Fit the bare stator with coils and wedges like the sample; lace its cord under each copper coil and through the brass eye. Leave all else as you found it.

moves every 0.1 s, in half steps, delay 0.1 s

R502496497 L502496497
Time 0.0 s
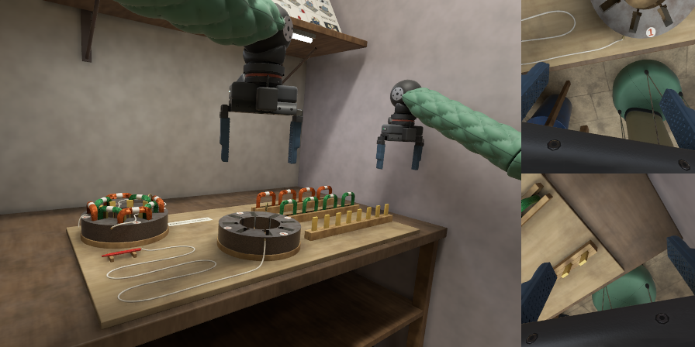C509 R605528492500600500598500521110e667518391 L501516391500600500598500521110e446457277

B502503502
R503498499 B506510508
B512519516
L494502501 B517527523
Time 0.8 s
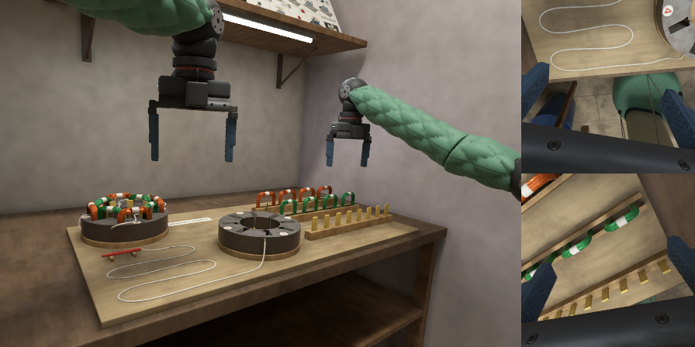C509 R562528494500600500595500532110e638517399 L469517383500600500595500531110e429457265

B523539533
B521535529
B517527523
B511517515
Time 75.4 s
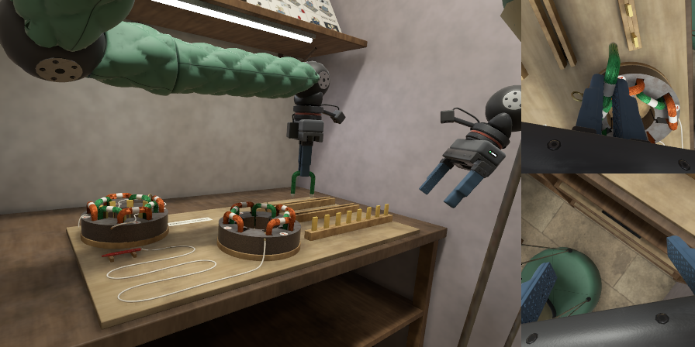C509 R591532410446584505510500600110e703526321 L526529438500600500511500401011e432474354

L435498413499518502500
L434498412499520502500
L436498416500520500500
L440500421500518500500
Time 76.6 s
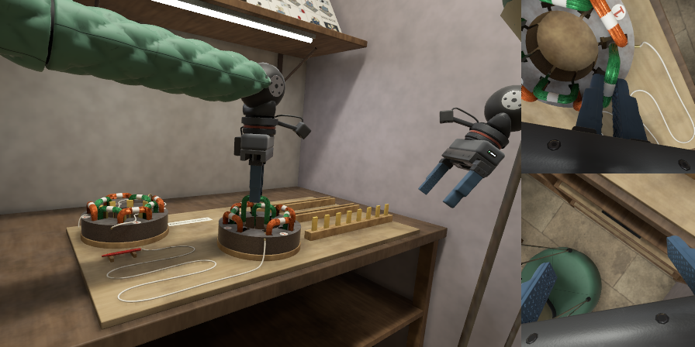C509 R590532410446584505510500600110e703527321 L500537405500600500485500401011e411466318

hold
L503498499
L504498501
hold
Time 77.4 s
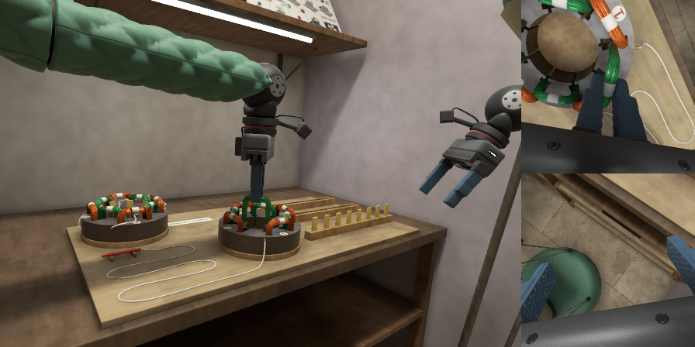C509 R590532410446584505510500599110e703527321 L500537405500600500485500401011e411467318

L503512499
L503514499
L503516499
L503520499e502502504
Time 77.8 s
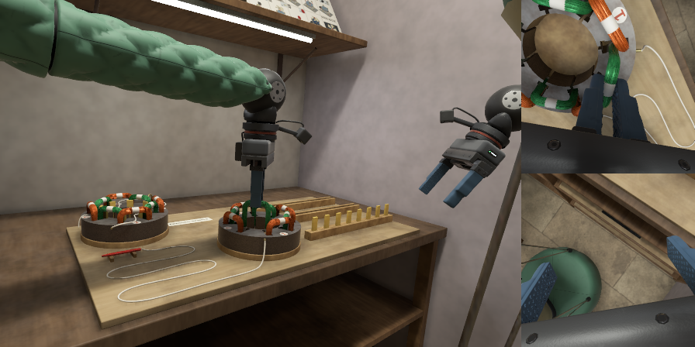C509 R590532410446584505510500599110e703527321 L500540406500600500485500401011e412468318

L501520498
L501520498
L501522498
L503518499
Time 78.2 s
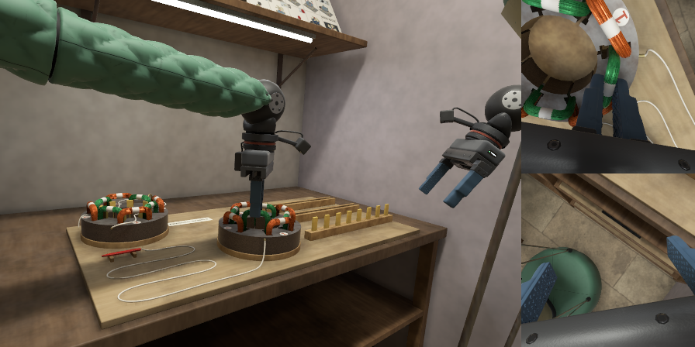C509 R590532410446584505510500599110e703526321 L500546406500600500485500401011e413469318

L503512499
L501504498500500500510
L501498498500500500509
hold
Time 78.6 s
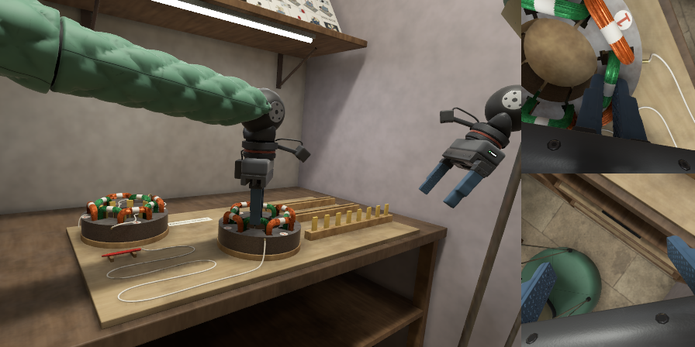C509 R590532410446584505510500599110e703526321 L501549406500600500485500401011e414470318

hold
hold
hold
hold
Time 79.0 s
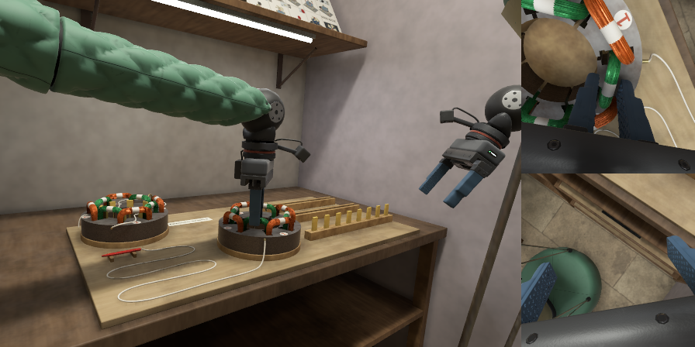C509 R590532410446584505510500599110e703526321 L501549406500600500485500401020e414470318

hold
L504474501500496500503
L509454504500492500500
L528460519500480500500
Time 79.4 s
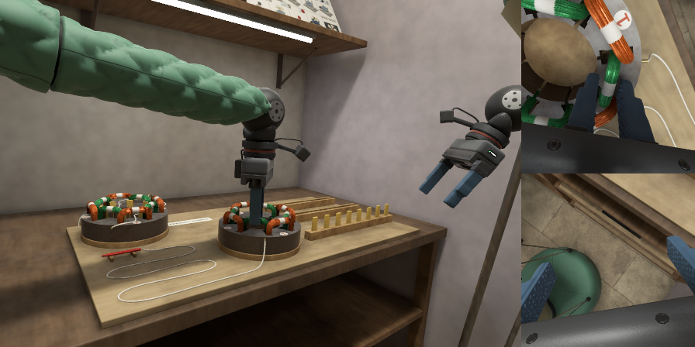C509 R590532410446584505510500599110e703526321 L501547406500600500486500401023e413470318

L547482534500470500500
L558494544500466500500
L560500543500464500500
L559502542500464500500
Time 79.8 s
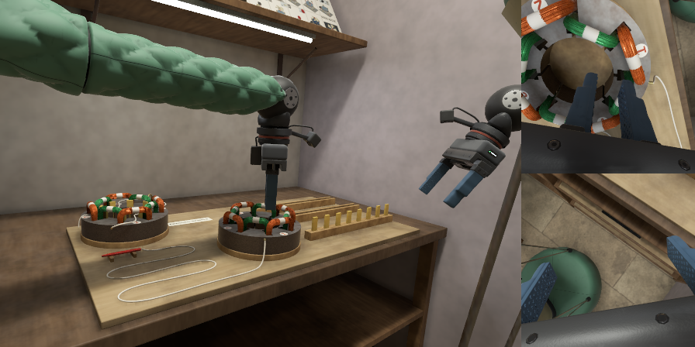C509 R590532410446584505510500599110e703526321 L509542413501600500506500400023e419474327

L557502541502466501500
L559502542502466501500
L560502540500464500500
L557506541500464500500
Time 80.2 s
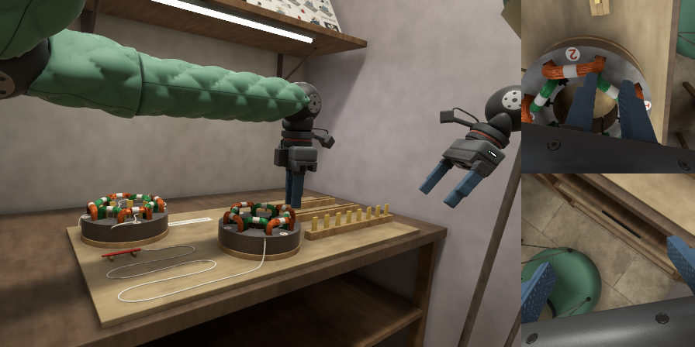C509 R590532410446584505510500599110e703526321 L522543422500600500532500405023e429483338

L554512539500466500500e552530547
L545514533502472501500
L532514524502478501500
L517508511
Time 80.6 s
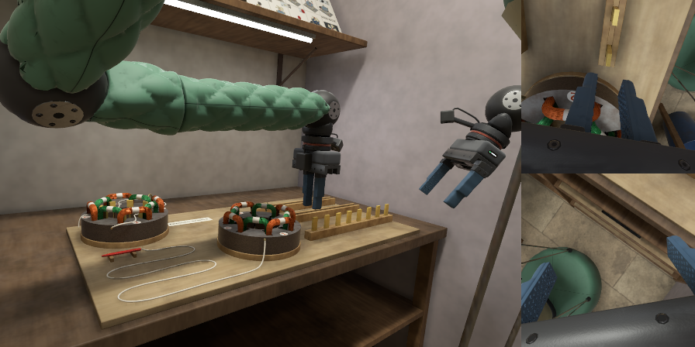C509 R591532410446584505510500599110e703527321 L533546431500600500555500416023e440489347

hold
L499498497501500498500
hold
L499498497
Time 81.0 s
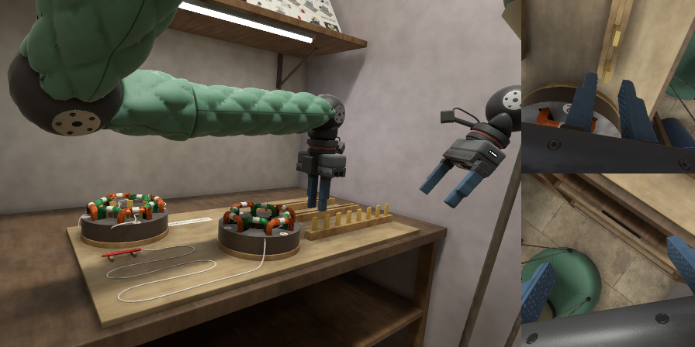C509 R591532410446584505510500599110e703526321 L536547433500600500559500419023e442491348

L498508499
L497522498
L498526496
L498522496
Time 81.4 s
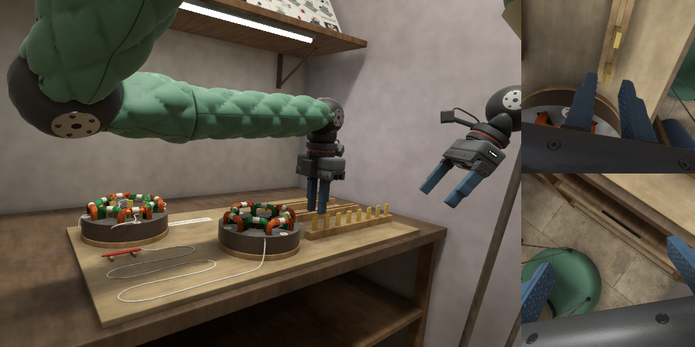C509 R591532410446584505510500599110e703527321 L536550433500600500559500419023e443492348

L499512497
L499504497
hold
L498498499500500500477
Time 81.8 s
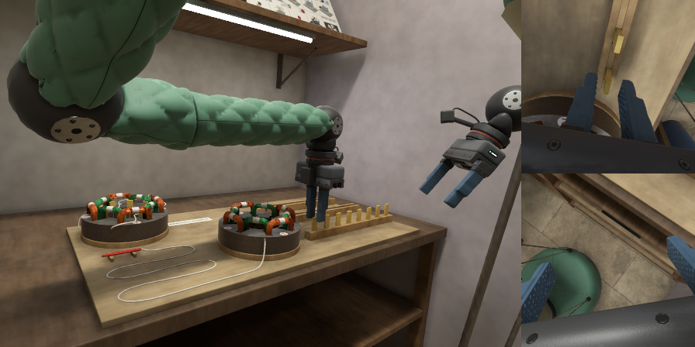C509 R591532410446584505510500599110e703526321 L535553433500600500559500419023e443493347

hold
L499498497
hold
hold
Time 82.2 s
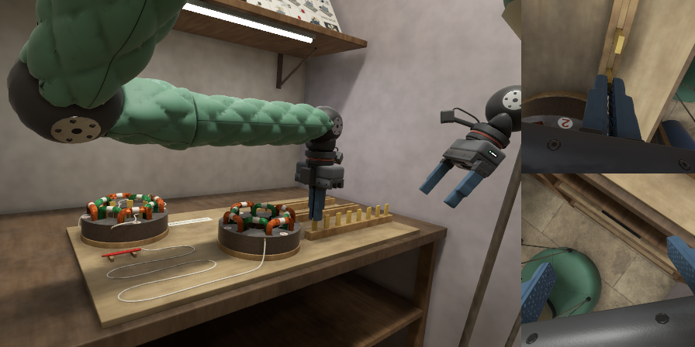C509 R591532410446584505510500599110e703527321 L535553433500600500559500419004e443493347

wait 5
L498498496
hold
hold
L498480499
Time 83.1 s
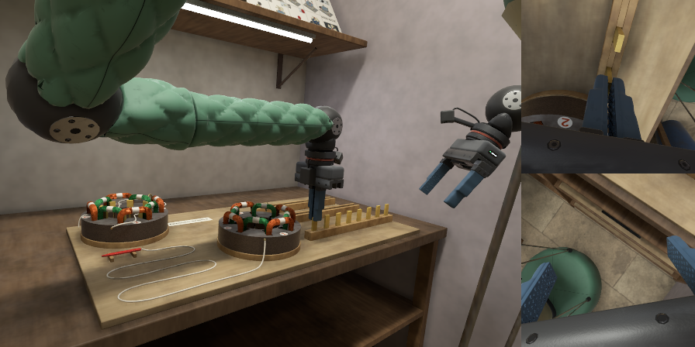C509 R591532410446584505510500599110e703527321 L535553433501600500559500419004e443493347

L498458499
L499436497500502500500
L496422495500506500500
L484418484500514500500
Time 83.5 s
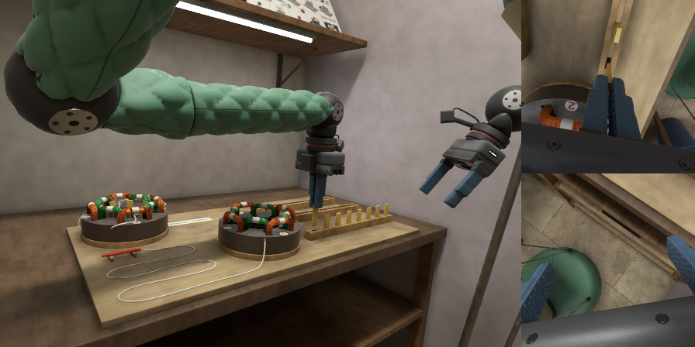C509 R591532410446584505510500599110e703527321 L535544433500600500558500419004e442491348

L467428470500522500500
L444456450500526500500
L429480438500526500500
L420494429500526500500
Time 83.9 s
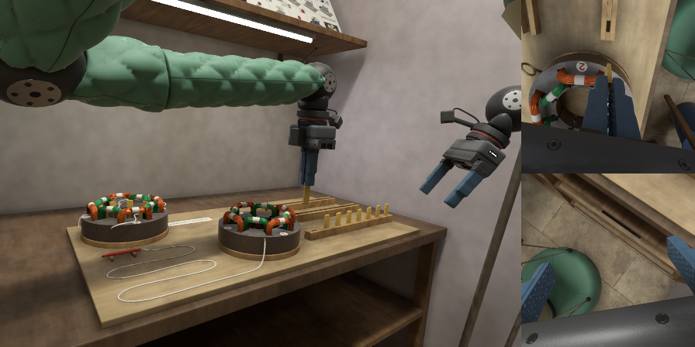C509 R591532410446584505510501600110e703526321 L526531425500600500544500410004e433483345

L423498429500526500500e436458423
L431498437500522500500
L443500449499518502500
L460510463
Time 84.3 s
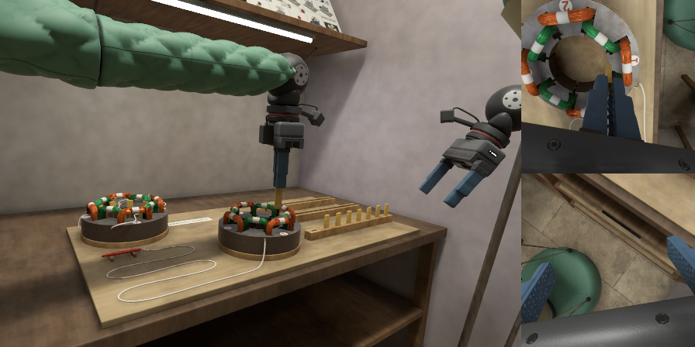C509 R590532410446584505510500599110e703526321 L510531411500600501527501404004e419474327

L477516480498502499500
L491512492
hold
hold
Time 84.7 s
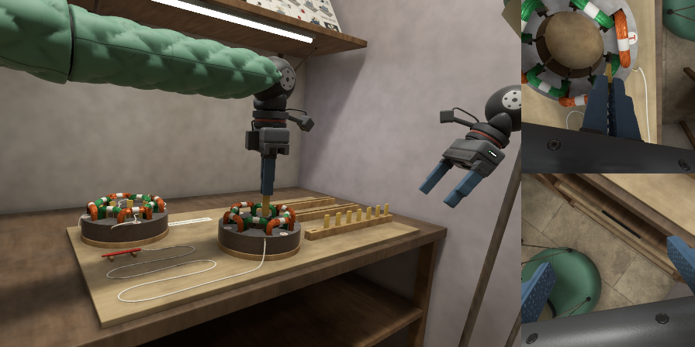C509 R590532410446584505510500599110e703526321 L505534407501600500524500403004e415472320

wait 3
L504496498
hold
L503498499
hold
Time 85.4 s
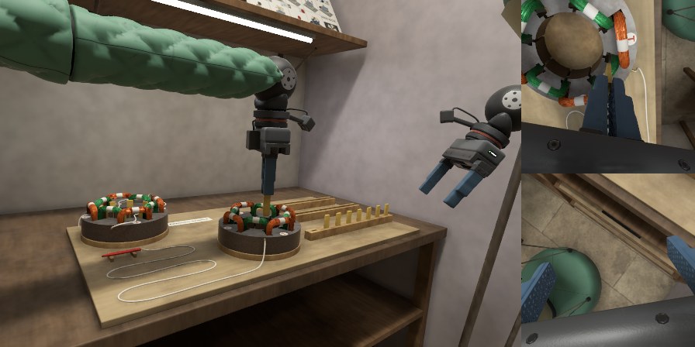C509 R590532410446584505510500599110e703526321 L506534407501600500524500403004e415472320

hold
L504502498
L506510499
L503518499
L501522498
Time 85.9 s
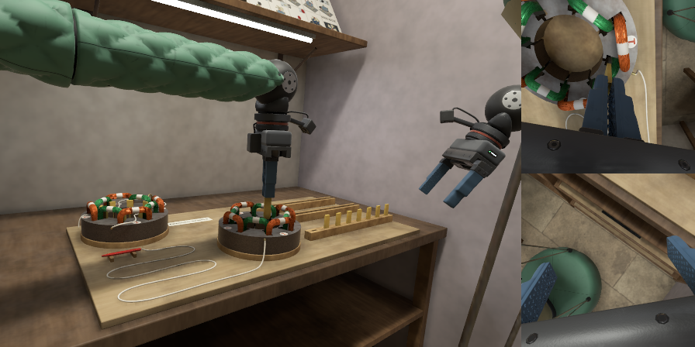C509 R590532410446584505510500599110e703526321 L506536407501600500524500403004e416473320

L502522497502500501500
L502520497
L500516500
L501514503
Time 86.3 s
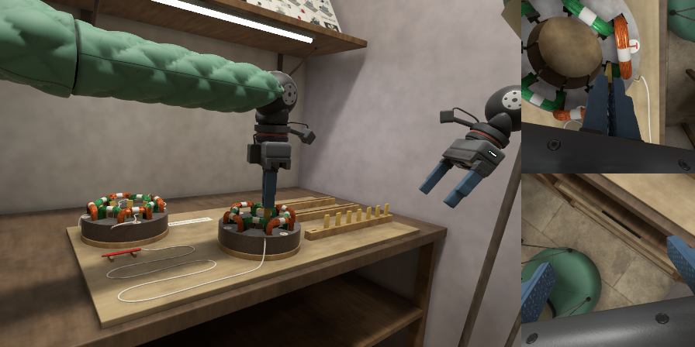C509 R590532410446584505510500599110e703526321 L506541407500600500524500403004e417475319

L502516501
L501516498
L499510497
L501504498500500500510
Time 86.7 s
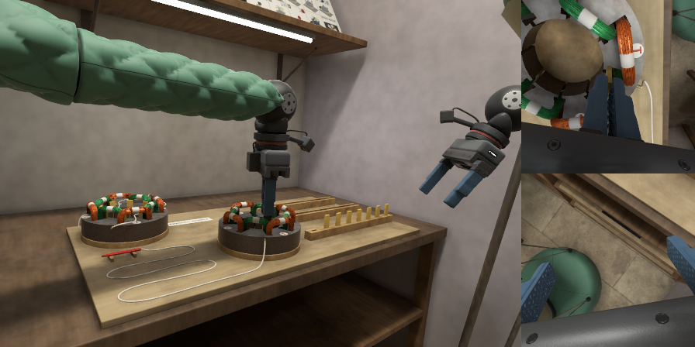C509 R590532410446584505510500599110e703526321 L506545408500600500524500403004e417476319

L502500497500500500509
hold
L501496498
hold
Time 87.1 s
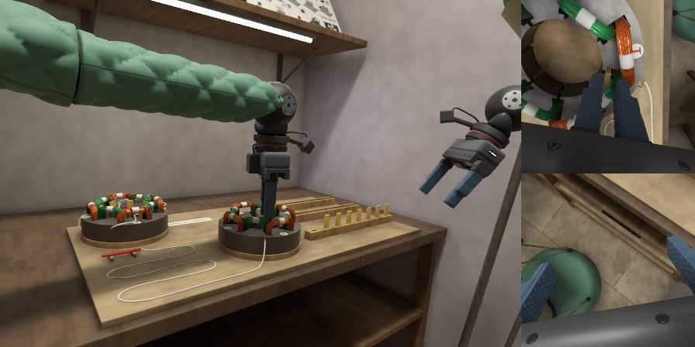C509 R590532410446584505510500599110e703526321 L506545407500600500524500403013e417477319

hold
hold
L512484508500498500509
L525474520500492500500
L548482537500486500500
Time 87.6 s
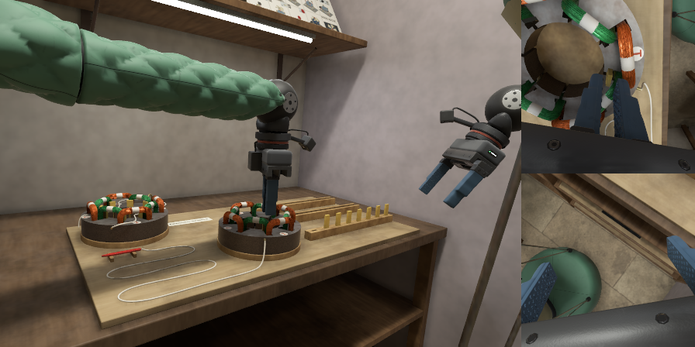C509 R590532410446584505510500599110e703526321 L508543409500600500526500403021e418477320

L566496552500482500500
L576502559499480502500
L579502562499478502500
L582500565502476501500e568532582
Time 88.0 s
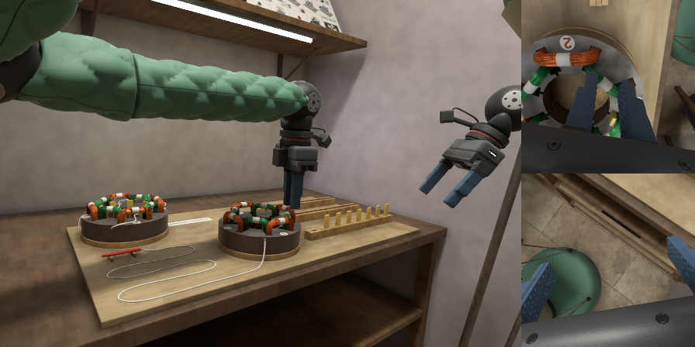C509 R590532410446584505510500599110e703526321 L522543421500600499539499408022e427483333

L577502561503478499500e566526574
L571506555501480498500
L561510549500482500500
L548514537500484500500
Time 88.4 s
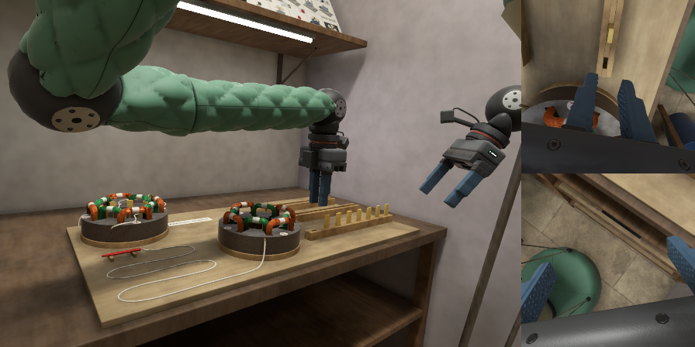C509 R591532410446584505510500600110e703526321 L538544434500600500554500416022e442490349

L534514525502490501500
L517508511503496499500
L503500502501498498500
hold
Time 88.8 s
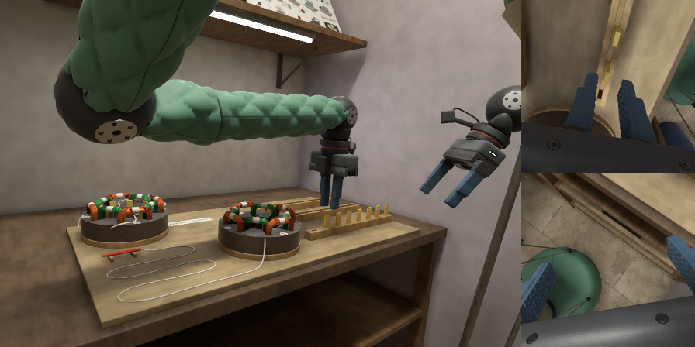C509 R591532410446584505510501600110e703526321 L544547439500600500559500419022e450493355

L498498496
hold
hold
hold
L498498496
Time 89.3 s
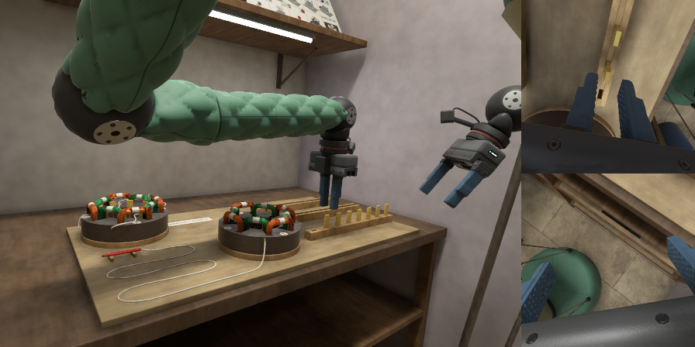C509 R591532410446584505510500599110e703526321 L544547439500600500559500419022e450494355

hold
hold
hold
L497510498
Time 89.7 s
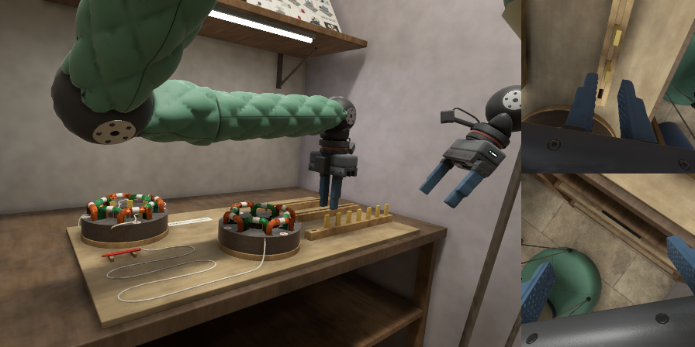C509 R591532410446584505510500599110e703526321 L544547439500600500559500419022e450494355

L497524498
L498526496
L499520497
L498510499
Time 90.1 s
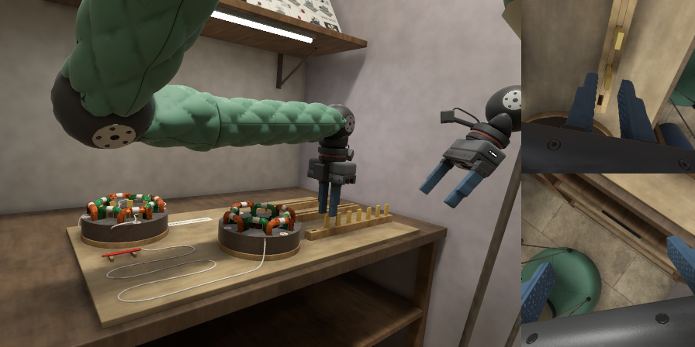C509 R591532410446584505510500599110e703526321 L544552439500600500559500419022e451495354

L498502499
hold
L499498497502500501478
hold
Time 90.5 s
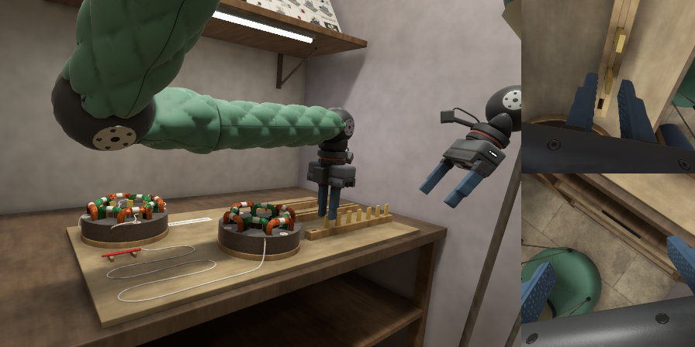C509 R591532410446584505510500599110e703526321 L544554439500600500559500419022e451495354

L499496497500500500500
hold
hold
hold
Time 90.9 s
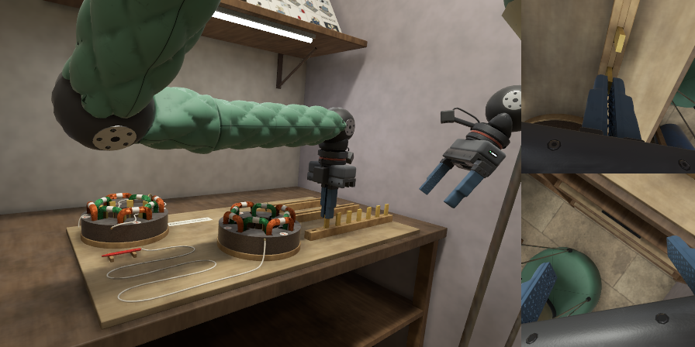C509 R591532410446584505510500599110e703526321 L544553439500600500559500419004e451495354

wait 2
L499478497
L499456497
L498436499500496500500
L496424495500492500500
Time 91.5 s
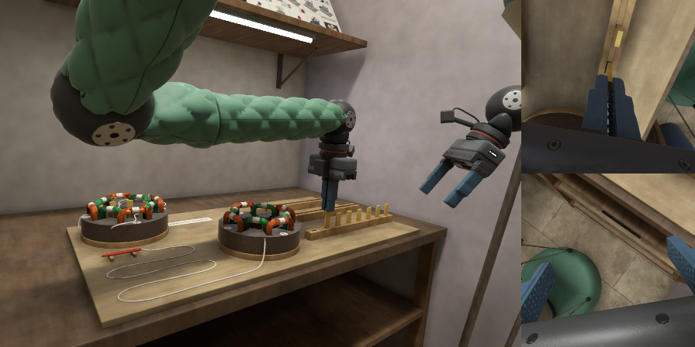C509 R591532410446584505510500599110e703526321 L544547439500600500560500420004e450494354

L483422482500486500500
L465428469500480500500
L444454450500476500500e452486456
L428480435498472499500
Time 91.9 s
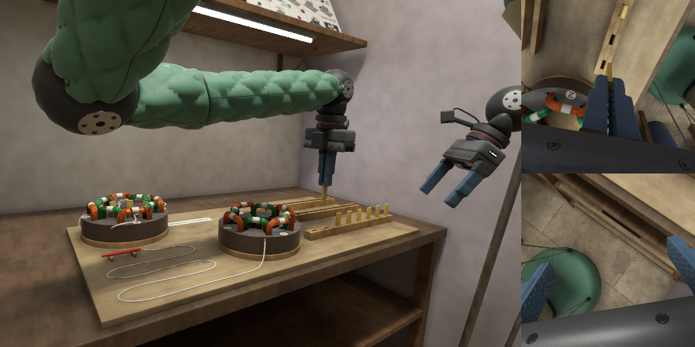C509 R591532410446584505510501600110e703526321 L539532435500600501569501428004e446491353

L422496430498472499500
L420500429500474500500
L430500436500478500500
L442500447500482500500
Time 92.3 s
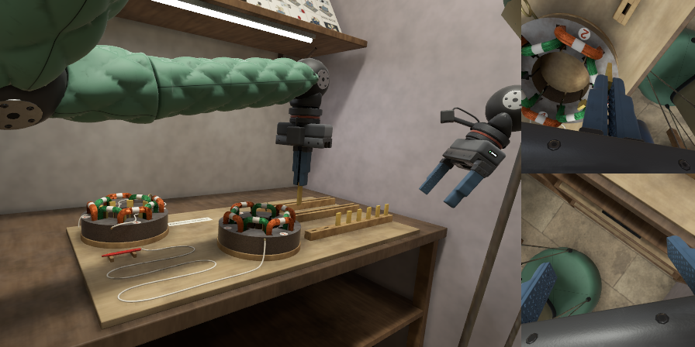C509 R590532410446584505510500599110e703526321 L522531420500600501582500443004e433489335

L458508462499490502500
L476516479
L491512492
L498504496
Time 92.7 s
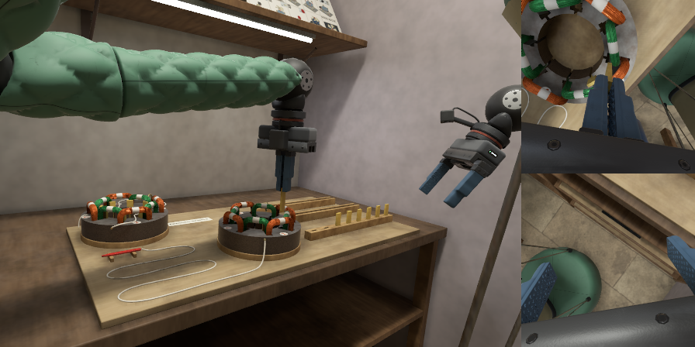C509 R590532410446584505510500599110e703526321 L514534413500600500586500448004e427488324

hold
hold
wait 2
L503496499
hold
